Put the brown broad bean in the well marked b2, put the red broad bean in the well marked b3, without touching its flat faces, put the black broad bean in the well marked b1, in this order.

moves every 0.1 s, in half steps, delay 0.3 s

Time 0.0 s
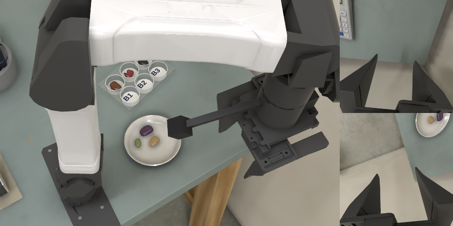C560 R521658325499600501454499589075 L443660486500600498452501588075

hold
R496500507504492499500
R490502518509482499500
R480504529515468499500
R467506542521454499500
R457506553525444495500
R451504560527438494500
R448506563530436493500
R447508565529436495500
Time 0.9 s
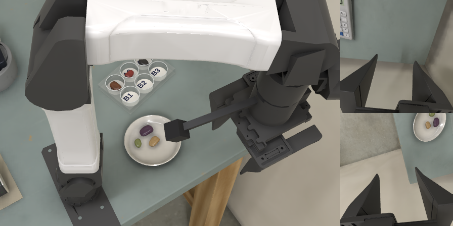C560 R519659328497600505445494583075 L443660486500600498452501588075

R450510563527436494500
R450510563527434494500
R449510565527434494500
R449508565525434494460
R448506567525434494460
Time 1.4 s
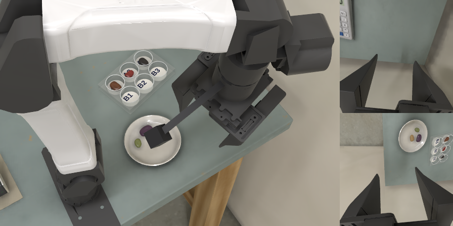C560 R509660338495598517420486559075 L443660486500600498452501588075

R450508568524434491460
R450514568524436491481
R450520568523436493500
R450528568521438492500
R450534568521438492500
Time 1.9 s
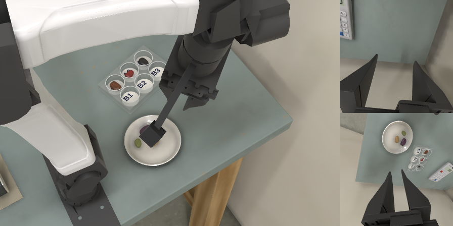C560 R500661349490596525404483524020 L443660486500600498452501588075

R450542570522438490500
R452546570522438490500
R455550574521438488500
R459552573521438488500
R461554574519438487500
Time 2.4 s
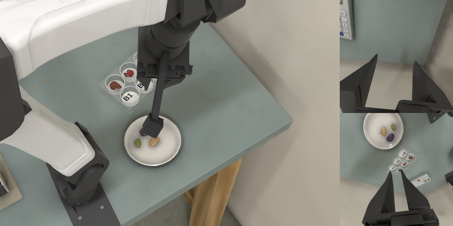C560 R491666359482594528402485487020 L443660486500600498452501588075

R466556571515438486500
R464554570513438485500
R463552568511438487500
R464550560509438486500
R469546549508438488500
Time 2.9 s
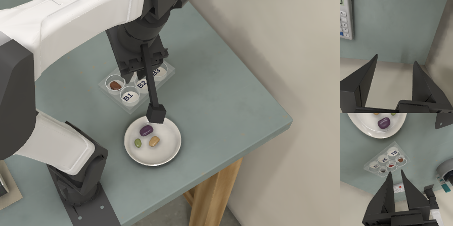C560 R482675370476593527413492452020 L443660486500600498452501588075

R477536537506448489500
R488528523505462491500
R496520513
hold
hold
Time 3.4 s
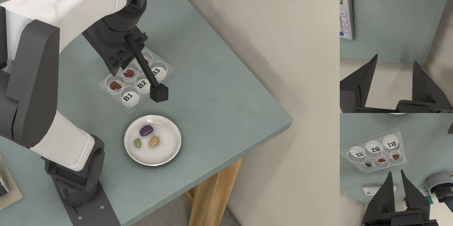C560 R474682379472593522433498425020 L443660486500600498452501588075

R502510501499494497500
hold
R501510498
R499514497499494496500
R497518495502492492500
R494528492503490491500
R493536489503490491500
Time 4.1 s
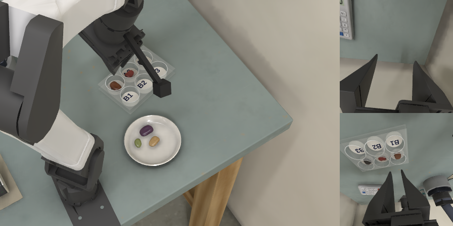C560 R474683380472593522438500421020 L443660486500600498452501588075

R496538494503490491500
R497540501502492492500
R503534505
R504526506502496494500
R505520504
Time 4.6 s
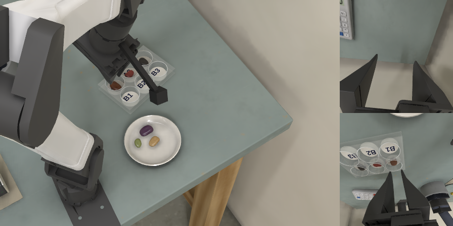C560 R472687378473594520441500419020 L443660486500600498452501588075

hold
hold
hold
R501512498
R501516498
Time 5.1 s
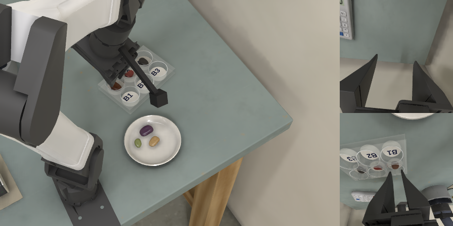C560 R473690379475594521442502419020 L443660486500600498452501588075

R500520500498496499500
R498526499
R498530499
R498532499500498500500
R497530501
R497530501
R497526503500498500497
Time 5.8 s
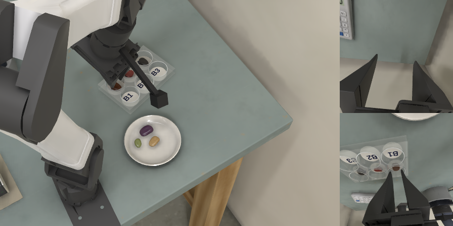C560 R473692379474594520442502419020 L443660486500600498452501588075

R496524501
R496522499
hold
hold
hold
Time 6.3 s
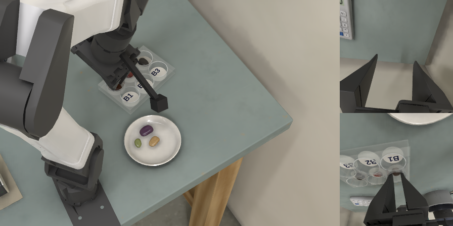C560 R472695379474594521442502419017 L443660486500600498452501588075

hold
R498508499500498500497
R499500502500500500500
R499498502
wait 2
R499484502501504498496
R501470503501512498509
R501458503501524498500
R505446504503538497500
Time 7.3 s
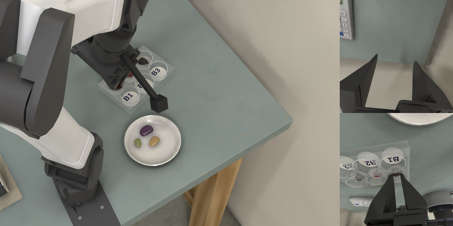C560 R472695379474594521442502419015 L443660486500600498452501588075

R513444504503550497500
R524450504503558497500
R538460506505564497500
R551470512507566498500
R560482516507568498500
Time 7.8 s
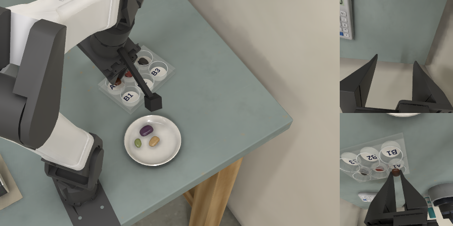C560 R473690379478594526431504427015 L443660486500600498452501588075

R565490519505566497500
R566494524508564496500
R562500523505564497500
R551510512503560497500
R537518504501556498500
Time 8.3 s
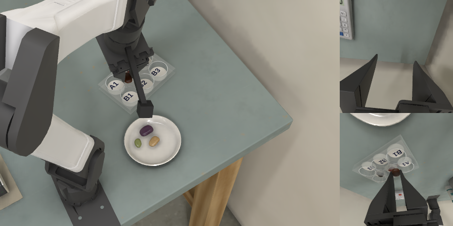C560 R481687379489594532409503458015 L443660486500600498452501588075

R525516500501542498500
R516516497498530499500
hold
hold
R502514492
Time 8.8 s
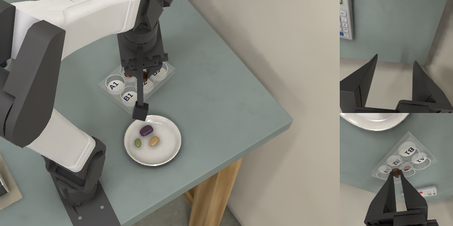C560 R487688380498594535402504482015 L443660486500600498452501588075

hold
R502514494
R502518494497504501500
R501522496498502499500
R499528496
R500534494
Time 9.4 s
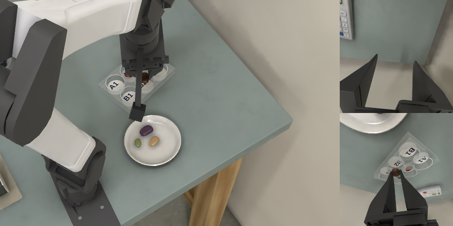C560 R487689380499594534401504486015 L443660486500600498452501588075

R499534496500500500500
R501532498
R502526501500500500500
R504520501
hold
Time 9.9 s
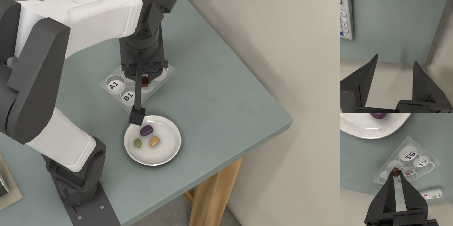C560 R487692379499594534401504486015 L443660486500600498452501588075

hold
hold
hold
R499512496497500501510
R499512496497500501503
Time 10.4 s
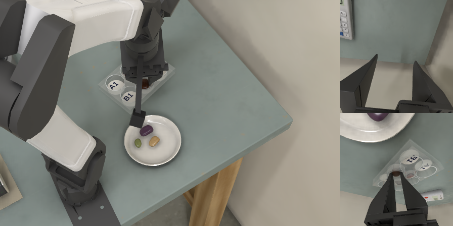C560 R487694380499594534401504486015 L443660486500600498452501588075

R499508496
R500492500500502500500
R501472504501504498500
R501458504501512498500
R501448504503520497500
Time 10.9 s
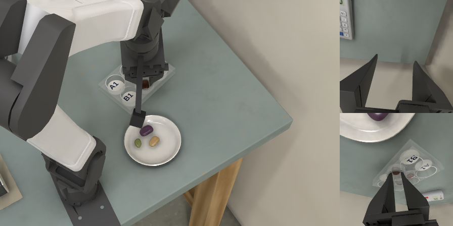C560 R487694380499594534401504486018 L443660486500600498452501588075

R501444511505536497500
R496450511505548497500
R491460520507558498500
R488470530507566498500
R484480537509570499500
R482488541509574499500
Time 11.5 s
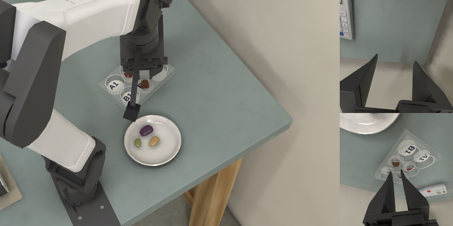C560 R487689381503593536400505495018 L443660486500600498452501588075

R482494542509576499500
R484500541509576499500
R488504538509576499500
R492506531509572497500
R496512518505558497500
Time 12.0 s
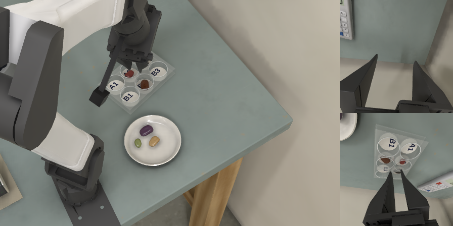C560 R482687384515593533405504530018 L443660486500600498452501588075

R497518503503540499500
R501516498501524498500
hold
hold
R499512496
